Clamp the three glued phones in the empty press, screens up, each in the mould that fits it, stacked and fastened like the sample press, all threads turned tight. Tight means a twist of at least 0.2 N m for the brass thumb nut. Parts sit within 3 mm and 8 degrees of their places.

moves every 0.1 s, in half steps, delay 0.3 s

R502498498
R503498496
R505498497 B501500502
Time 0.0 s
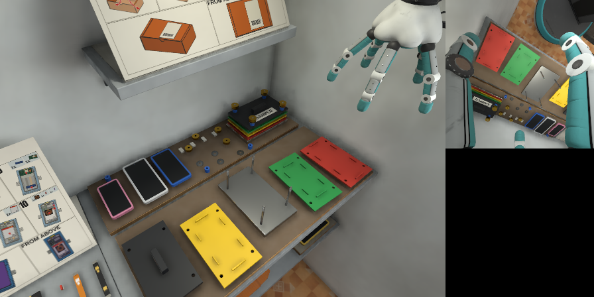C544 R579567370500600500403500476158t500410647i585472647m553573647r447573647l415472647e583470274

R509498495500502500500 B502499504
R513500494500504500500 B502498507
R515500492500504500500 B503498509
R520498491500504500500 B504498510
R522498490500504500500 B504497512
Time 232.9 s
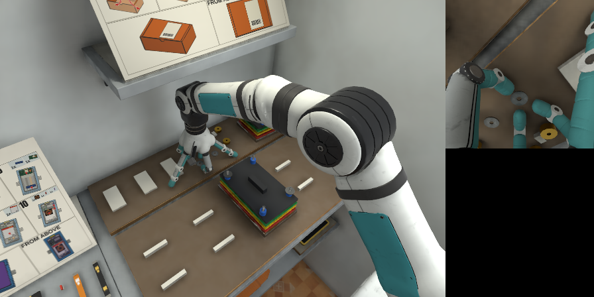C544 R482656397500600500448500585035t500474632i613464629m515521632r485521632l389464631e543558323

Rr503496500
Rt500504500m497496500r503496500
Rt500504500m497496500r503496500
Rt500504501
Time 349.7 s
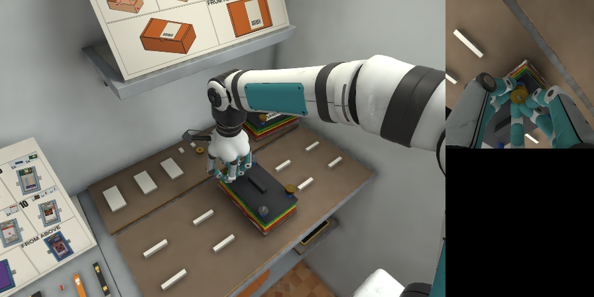C544 R504633369500600500586500552021t500478647i510514638m495517641r487511645l487485645e566537296

R499462502500494500500t500498500i503496500m504501500
R497460512502476501500i504495502m505502501r499503500l497501500
R494468522502460504500i506490505m509502503r501504502l496505501
R491478530507448504500i507489506m510501504r501505502l495506501
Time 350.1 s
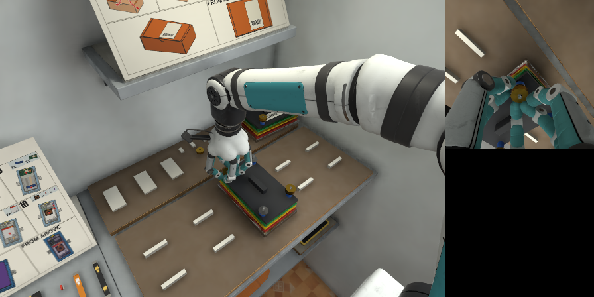C544 R504631369500600500585500552025t500476647i513511639m498518641r485512644l485484645e566537295

R487492537511440505500i506489505m509501504r501504502l496506502
R483510543517430506500i504492503m507501502l497504501
R479526546522424506500i503494502r500502501
R477536545525422506500m503500501l499501500
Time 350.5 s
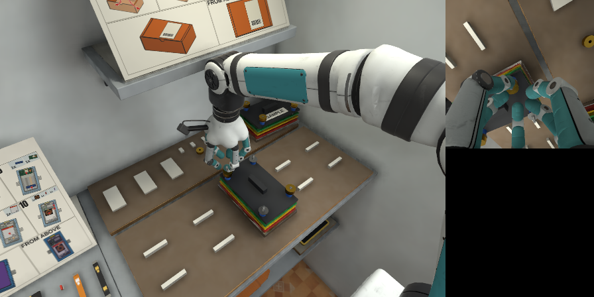C544 R502625374498600503568499573029t500475647i519502643m507519644r485517645l480488645e566537296

R476540546525420501500
R475542548525420497500
R471542550523420493500
R469540554517420487500
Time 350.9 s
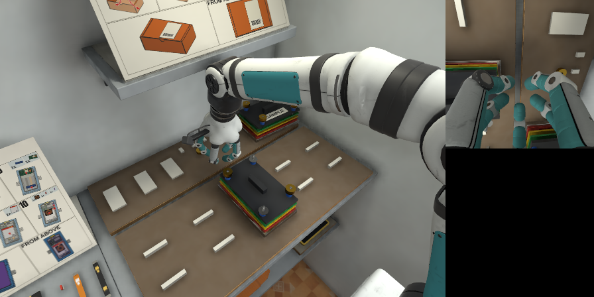C544 R496631385488598515513486598033t500475647i523493646m514520646r486519646l477492646e563539300

R469538558512420484500
R468538560510420483500
R469534558509426482500
R473526547505442484500
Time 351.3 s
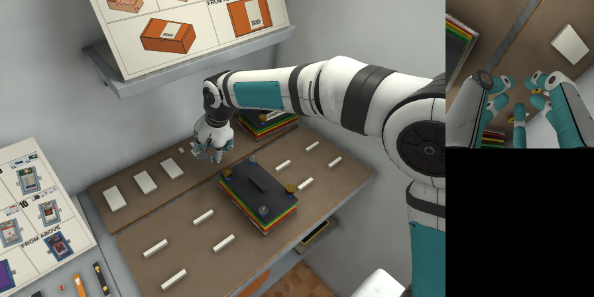C544 R489640397484597521454474585033t500475647i523493646m514520647r486519646l477492646e556544310

R483516532503460488500
R493506515501480494500
hold
hold
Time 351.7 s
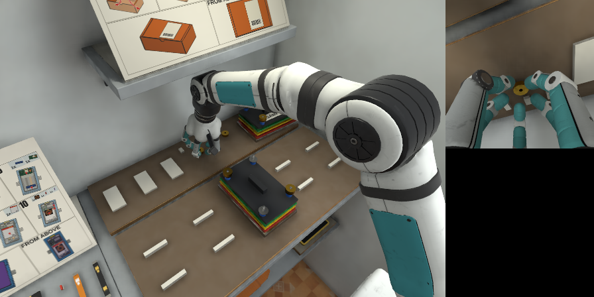C544 R483647408486598517419479554033t500475647i523493646m514520647r486520646l477492646e550552320

R501506498493500496500
R498516499486500489500
R499520502479500485500
R501516503476500483500t500502500i499500500m499498500r501499500l501501500
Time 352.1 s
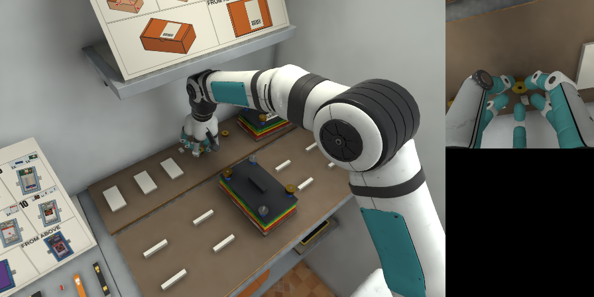C544 R482648409488598517414481547033t500475647i523493646m514520647r486520646l477492646e548554322

R502510501484502488500t500505500i496501500m497496500r503496500l504502500
Rt500505500m497495500
Rt500505500i495501500m496495500r503496500l505502500
Rt500506500i495501500m496494499r503496500l505502500
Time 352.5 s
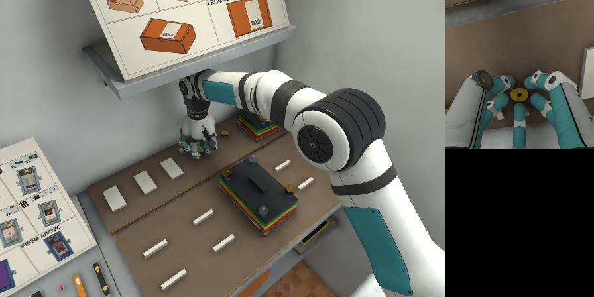C544 R482652409498600502412497548032t500476647i523493646m514519647r486519646l477492646e542563329

Rt500504500i495501500m496494499r503496500l505502500
Rt500500499i495502500m499498499r500500499l500500499
Rt500505497i496501497m496494496r503495497l505502497
Rt500510494i489504493m492488492r508489493l512504493
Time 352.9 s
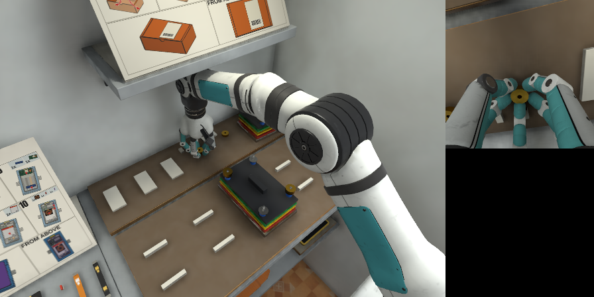C544 R481652409500600500413500549023t500481647i518494647m512517648r489516647l481494647e541565330

Rt500515493i484505490m488483489r511484490l518506490
R504498500503500502500t500515493i483505490m488483489r512484489l519506489
R506486499514498511500t500514493r511484489
R509472494525498520500l517507490
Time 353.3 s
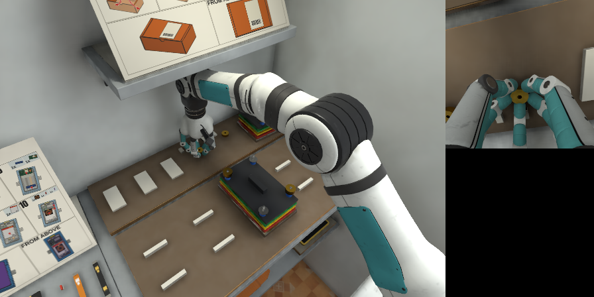C544 R481652409500600500413500549021t500482647i516495646m511515647r489515647l482494647e541565330

R515464479528492520500
R523462463522484514500
R535456444517474506500
R544448428514468499500
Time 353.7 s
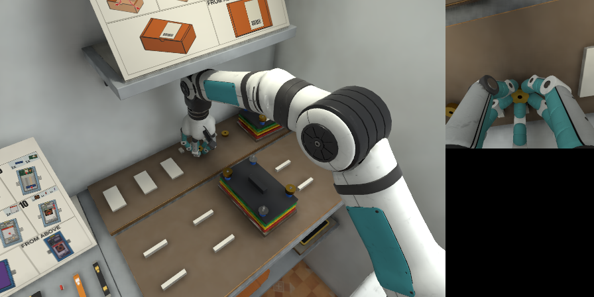C544 R482649409490599513413486547020t500483647i516495646m511515647r490515646l484494646e548554321

R548440422509462494500
R548436422500460488500
R546434422493458481500
R546436422488458478500
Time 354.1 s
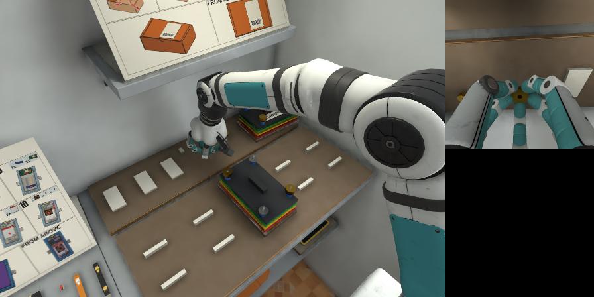C544 R488640398484596522407478529020t500483647i516495646m511515647r490515646l484494646e557543309

R549444417487456480500
R551454414487454483500
R547470421490460486500
R540486435492466490500l516508490
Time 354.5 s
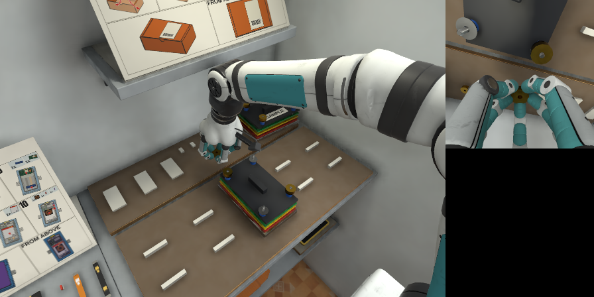C544 R498627381489598515401489499020t500483647i516495646m511515647r490515646l484494646e567537295

R529494452494474494500
R522498464496482495500
R526504457496478495500
R535512444496470495500
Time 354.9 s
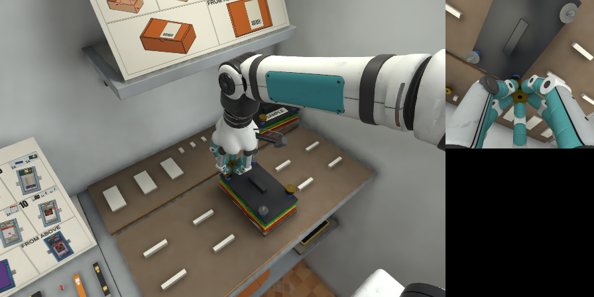C544 R508620364495600507405497470020t500483647i516495646m511515647r490515646l484494646e575534285

R542516432496466495500
R544522428496464495500
R535520444495470497500
R524514465495480497500
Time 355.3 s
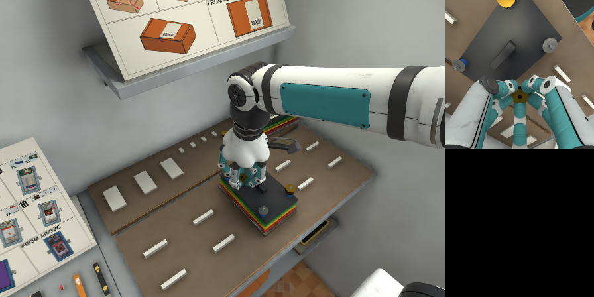C544 R515622352498600503414500450020t500483647i516495646m511515647r490515646l484494646e583533276

R512508484
hold
R502498501500500500500
R502498501
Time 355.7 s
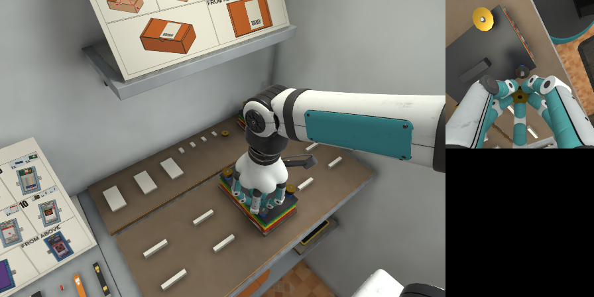C544 R521626342500600500424500435020t500483647i516495646m511515647r490515646l484494646e588533271

R504500500
R520502503i482504489
R532502506
R523504505
R508504502
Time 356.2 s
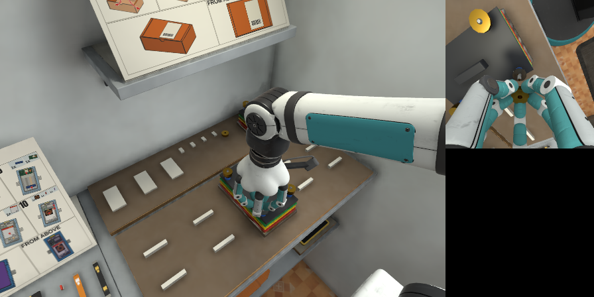C544 R522627341500600500425500434020t500483647i516495646m511515647r490515646l484494646e588533270

R502506501
R500506500
R498506499
R498504499
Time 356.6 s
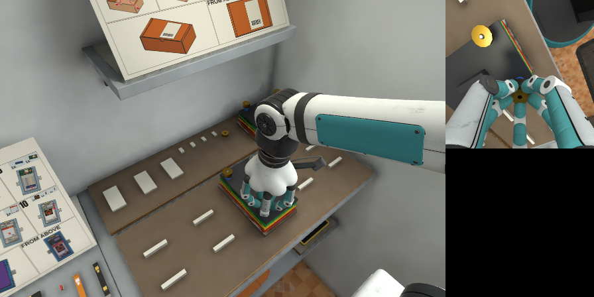C544 R525628342500600500425500434020t500483647i516495646m511515647r490515646l484494646e589534269

R502504501
R502506501
R502506501
R502504501
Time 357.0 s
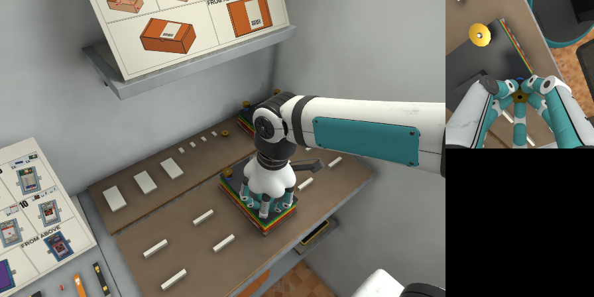C544 R525629342500600500425500434020t500483647i516495646m511515647r490515646l484494646e589534269

hold
hold
hold
hold
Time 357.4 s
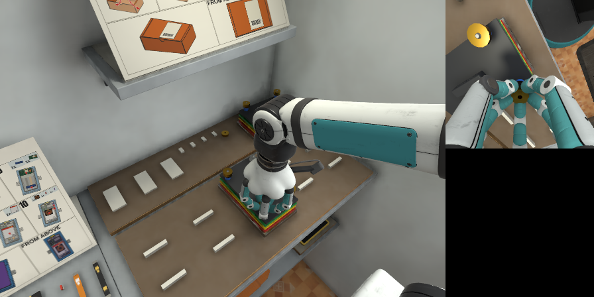C544 R525630342500600500425500434020t500483647i516495646m511515647r490515646l484494646e588533270

hold
R502500501m487484488r509484489
hold
hold
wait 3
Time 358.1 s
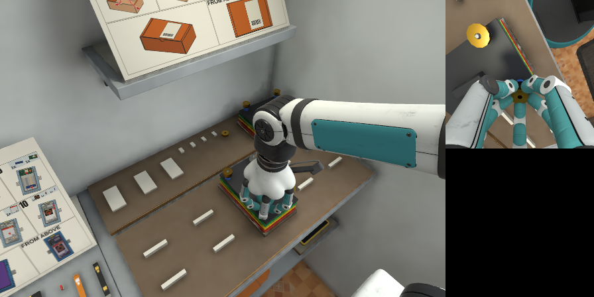C544 R525630342500600500425500434019t500483647i516495646m510515647r490514646l484494646e588533270

Rm489483489r510484490l515509491
hold
R502502501t500518489i478506485m485479484r513480485l521510486
R502510501t500519489i477506485m484478483r514478484l522510485
R500512500
R499506502i476506485l522510485
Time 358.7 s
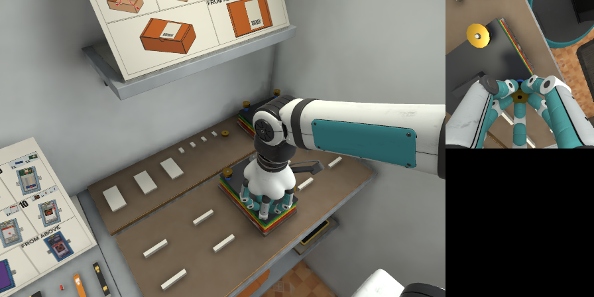C544 R525630342500600500425500434020t500483647i516495646m511515647r490514646l483495646e588533270

R501504503500520500500
R501506503500562500500
R499506502500594500500
R499506502500606500500
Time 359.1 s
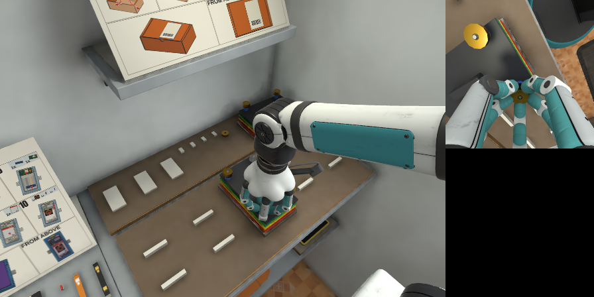C544 R525632342500600500424500435019t500483647i516495646m510515647r490514646l484495646e588533270

R501506503500608500500
R501508503500610500500
R499508502502610501500
R499506502502608501500
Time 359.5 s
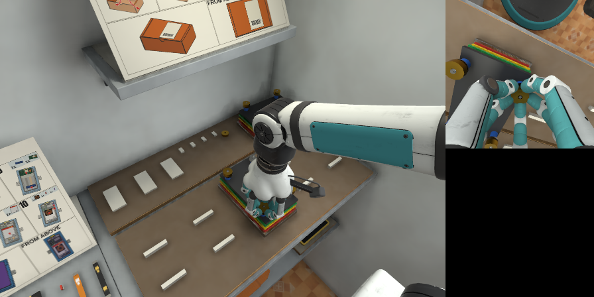C544 R525632342500600500400500498019t500483647i516494646m510515647r491514646l484495646e588533270

R501506503499608502500i476508484m485477484r512478485
R501506503499608502500
R501506503500608500500
R501506503500610500500
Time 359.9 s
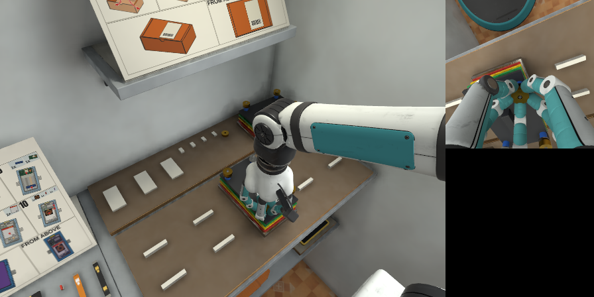C544 R525632341500600501429500571019t500483647i516494646m510515647r491514646l484495646e588533270

R501506503500610500500
R501506503500608500500
R501506503500608500500
R501504503500608500500
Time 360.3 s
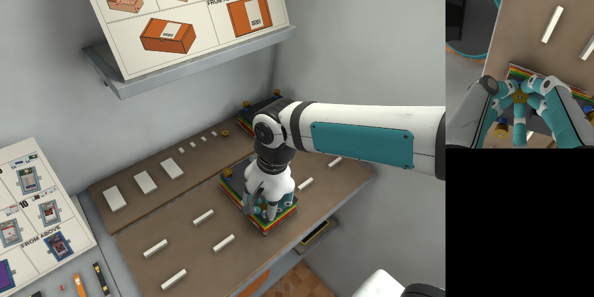C544 R525632341500600500502500600019t500483647i516494646m510515647r490514646l484495646e588533270

R501504503500608500500m486477483
R501504503502610501500
R501504503502610501500
R501504503500608500500
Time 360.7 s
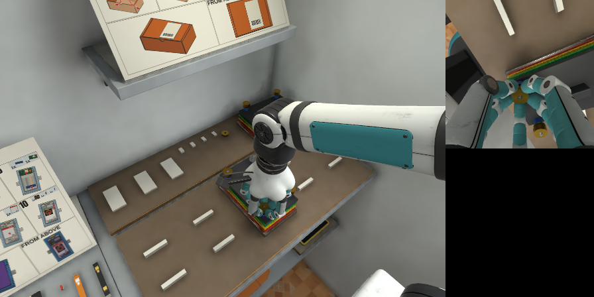C544 R525632341500600500580500560019t500483647i516495646m510515647r490514646l484495646e588533270

R501504503500608500500t500511494i486504492m491486491r507487492l512506493
R501504503500608500500t500501499i499500499m499499499r501499499l501501499
R501504503500588500500t500499500i501500500m500501500r500501500l499500500
R502504501500546500500
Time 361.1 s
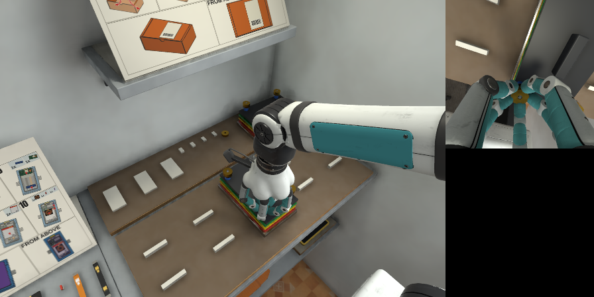C544 R525632342500600500599500484019t500483647i516495646m511515647r490514647l484494646e588533270

R502504501500514500500t500499500i501500500m500500499r499499500l500499500
Rt500499500r499499500l500499500
Rt500496500i504499500m503503500r497502500l496498500
R502500501t500494499i505498500m503504499r496503499l495498499
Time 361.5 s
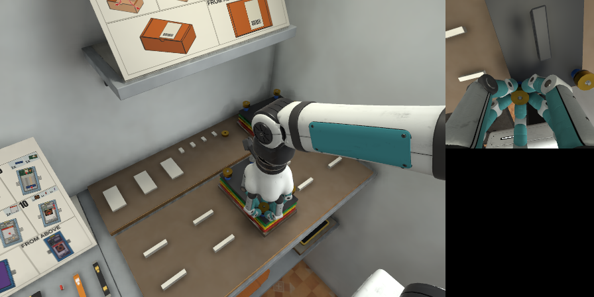C544 R525632342500600500584500446024t500481647i518494646m512517648r489517647l482494647e587533271

Rt500496500r497503499l495499500
Rm501501500r499502500l498500501
R502498501500488500500
R502498501500448500500r501500500l501500500
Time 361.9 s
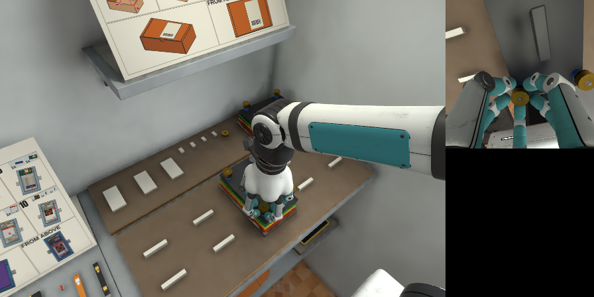C544 R525633342500600500584500446031t500477647i521493646m514519647r486518647l479493646e587533271

R503500499500414500500
R503500499499400502500
R502500501499396502500
R502500501500396500500
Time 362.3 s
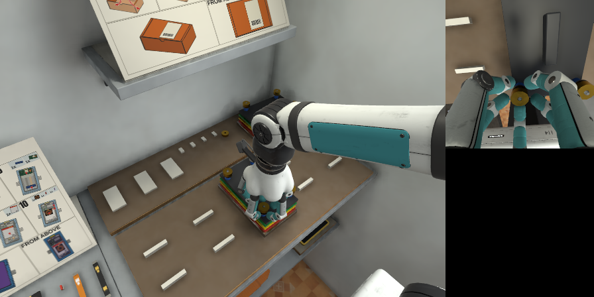C544 R525632342501600500595499470033t500476647i523492646m514520647r486520647l477493647e587533271

R503500499500396500500
R503500499500396500500
R502498501500398500500
R502498501500398500500
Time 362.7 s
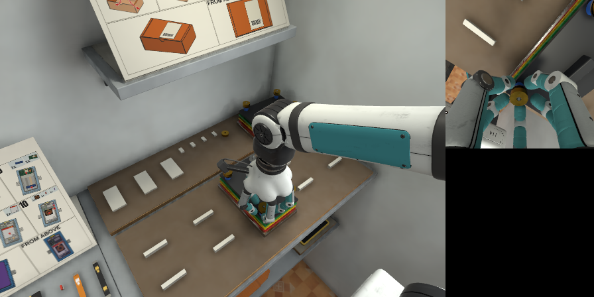C544 R525633342500600500589500545032t500476647i523492646m514520647r486520646l478493647e587533271

R502500501500396500500
R503500499500396500500
R501500498500396500500
R501500498500396500500
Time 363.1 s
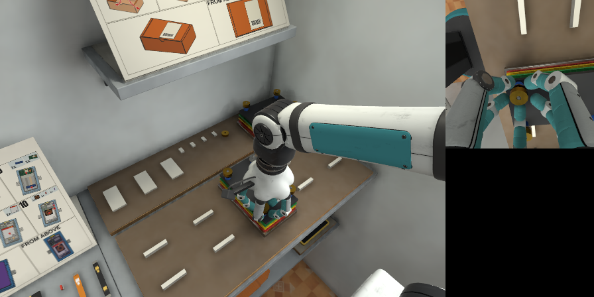C544 R525633342500600500523500597032t500476647i523492646m514520647r486520646l478493647e588533270

R502500501498398499500
R502500501498398499500
R502500501500396500500
R502498501500396500500
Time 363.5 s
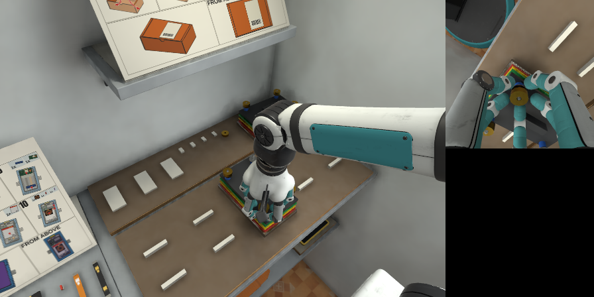C544 R525633341500600500456500590032t500476647i523492646m514520647r486520646l478493647e588533270

R503498499500396500500
R502500501500396500500
R502500501500398500500
R502498501500398500500
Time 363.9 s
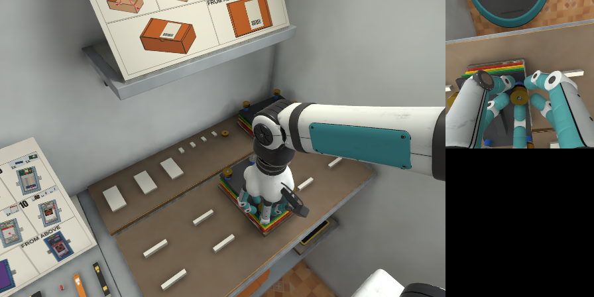C544 R525633342500600500403500524032t500476647i523492646m514520647r486520646l478493647e588533270

R503498499500396500500
R503498499500396500500
R502500501500396500500
R502500501500396500500
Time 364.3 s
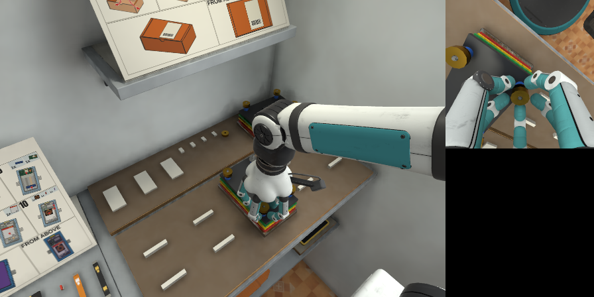C544 R525633342500600500414500449032t500476647i523492646m514520647r486520646l478493647e588533270

R502500501500398500500
R503498499500398500500t500502499m499498499r500499500l501501500
R503498499500396500500t500506499i496501500m497495499r502496500l504502500
R502498501500398500500t500506500m497496500l505502500
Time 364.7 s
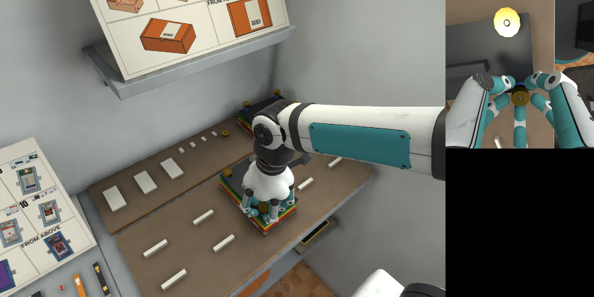C544 R525633342500600500474500403032t500476647i523492646m514520647r486520646l478493647e587533271

R502500501500432500500m497497500r503496500l505501500
R502500501500474500500t500504500i496502500m499499500r503496500l505501500
Rt500505500i496502500m500500499r503496500l500500499
Rt500500499i496502500r500500499
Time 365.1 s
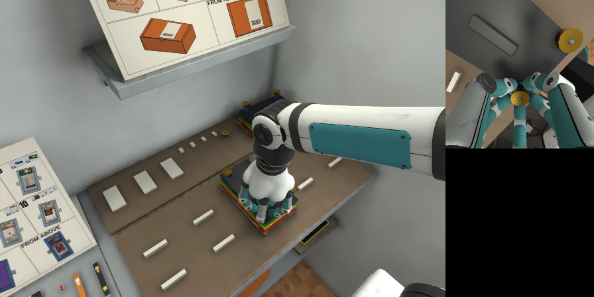C544 R525633342500600500538500407024t500481647i520493646m512517647r488517647l481494647e588533271

R503500499500502500500t500504498i496501498m497495498r504495497l506503497
R503500499500534500500t500510494i487504492m491487493r510487491l516506492
R501500498501576503500t500514492i483505489m488484490r512483489l520507489
R502500501501598503500t500514492i483506489
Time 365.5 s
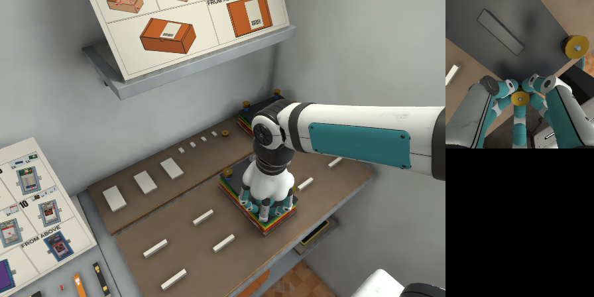C544 R525633342501600500542500409023t500482647i518494647m512517646r488516647l482494646e587533271

R502498501500604500500t500515491i481507488m485484488r512482487l520507488
R502498501498604499500t500517490i478507486m484482486r514480485l523508486
R501498498500604500500t500518490i477507485m483482485r514479484l524509485
R501498498500604500500
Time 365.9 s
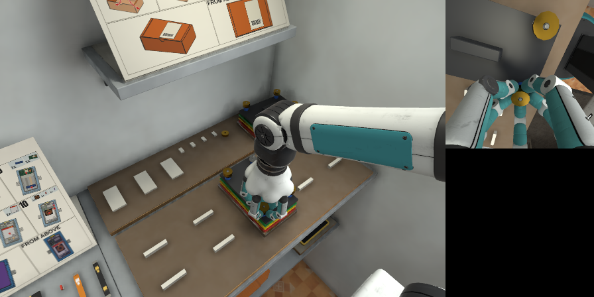C544 R525633342500600500478500402019t500483646i517495646m512514646r490514646l484494646e588533270

R500498500500604500500
R500498500500604500500t500518489
R500498500502602501500
R500498500502602501500
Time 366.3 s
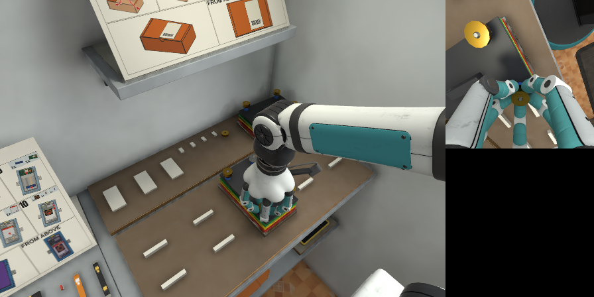C544 R525633342500600500421500438019t500484646i517495646m512514646r490514646l485494646e588533270

R500498500499604502500
R500498500499604502500
R499498502500604500500
R499498502500604500500m482483485r514479484l523510484
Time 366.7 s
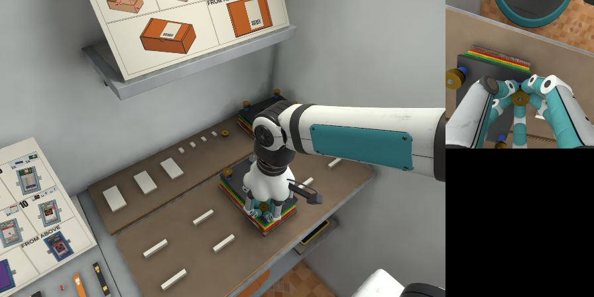C544 R525633342500600501401500511019t500484646i517495646m512514646r490514646l485494646e588533270

R499498502499604502500
R499498502501604503500
R499498502502602501500
R499498502500602500500
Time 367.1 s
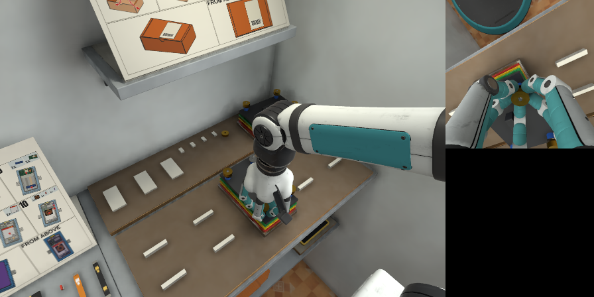C544 R525633341500600500445500584019t500484646i517495646m511515646r490514646l485494646e587533271

R501498503500604500500
R501498503502604501500
R501498503502604501500
R501498503501604503500
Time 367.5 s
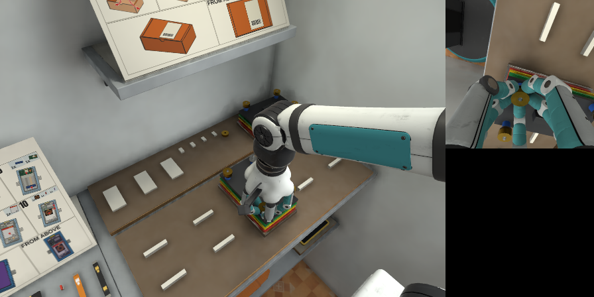C544 R525633341501600500510500600019t500484646i517495646m511515646r489514646l485494646e588533271

R501500503501604503500i477505485l523511484
R501500503500604500500
R502498504500602500500
R503498502500602500500
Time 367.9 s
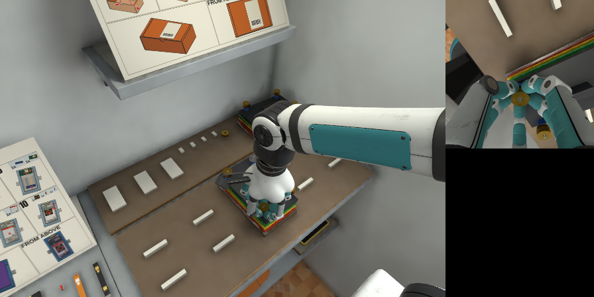C544 R525633341500600500583500556019t500484646i517495646m511515646r489514646l485494646e588533270

R503500502502604501500t500509495i488503493m491491493r508489493l512506493
R502500501502604501500t500501500i499500500m499500500r500499500l501500500
R502498501500584500500t500499500i501500500m500501500r500501500l499500500
R502500501500544500500
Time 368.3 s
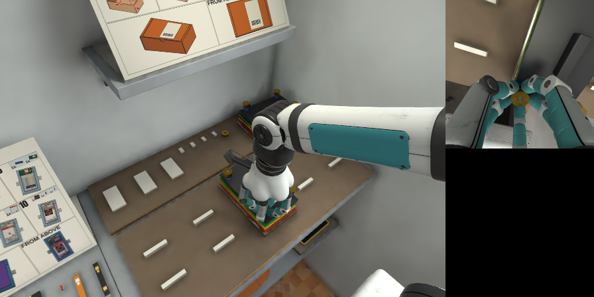C544 R525633341500600500600500492019t500484646i516495646m511515646r489514646l484494646e587533271

Rt500499499i500500499m500500499r500500499l500500499
R503500499i501500499m500501499r499500499l500500499
Rt500496499i504499499m502503499r497503499l496498499
Rt500495500i505499500m502504500
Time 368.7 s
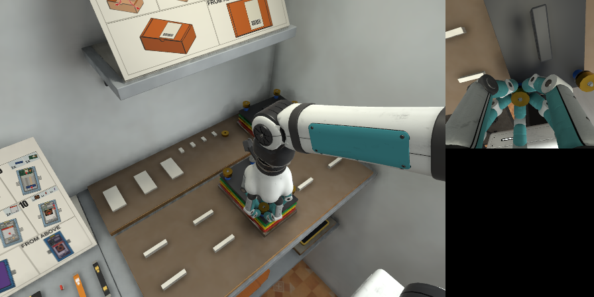C544 R525633342500600500584500446023t500482647i518494646m512516647r489516647l482493647e587533271

Rt500497500i503499500m502503500r498502500
R502498501500498500500t500498501i501499501m500501501l497500501
R502498501500468500500m499499501
R502500501500428500500
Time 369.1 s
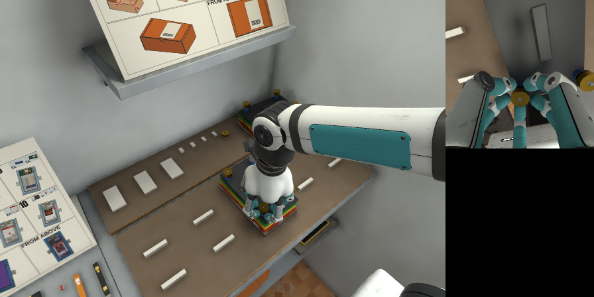C544 R525633342500600500584500446030t500478646i522494645m514519646r486519646l479492646e588533270

R503500499500404500500
R503498499500398500500
R502498501500396500500
R502498501500396500500
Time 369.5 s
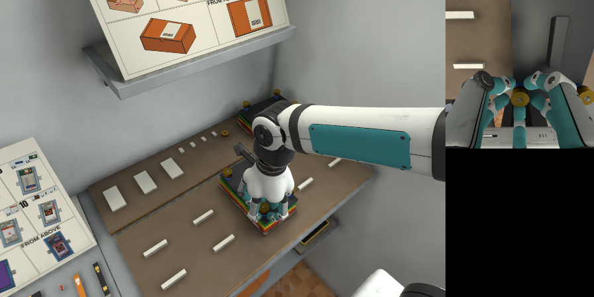C544 R525633342500600500599500488031t500476647i522493646m514519647r486519646l477492647e588533270

R502500501500396500500
R502498501498396499500
R502498501498398499500
R502500501500398500500
